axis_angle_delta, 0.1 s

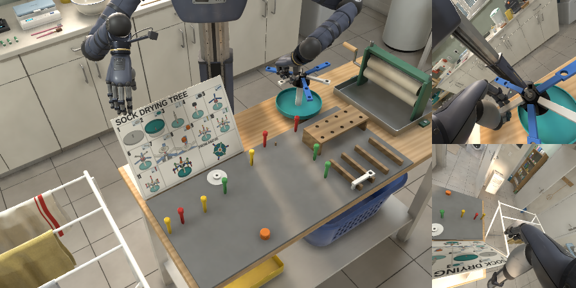R 546 -240 1194, 0 0 -100, 100 0 0, 96, tips 15 -12 123, 21 106 124, 4 106 125, -13 107 122, -28 104 102. L 252 293 1035, -2 0 -100, 82 57 -1, 10, tips 14 -33 124, 23 -58 126, 6 -58 125, -10 -43 56, -22 -41 51. Base. Camera 1545 81 1984, -71 -5 -71, -1 100 -5

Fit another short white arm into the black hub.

right position: 0.0 0.0 0.0; thumb: 0.0 0.0 0.0; index: 0.0 0.0 0.0; ring: 0.0 0.0 0.0
left position: 0.0 -0.1 -0.5; rotation: 0.70 0.09 -0.71 0.7; gripper: 0.0; thumb: 0.1 -1.1 -0.3; index: -0.1 0.6 -0.2; middle: 0.0 0.5 -0.2; ring: 0.0 0.1 0.0; little: 0.0 0.0 0.0
base: 0.0 0.0 0.0
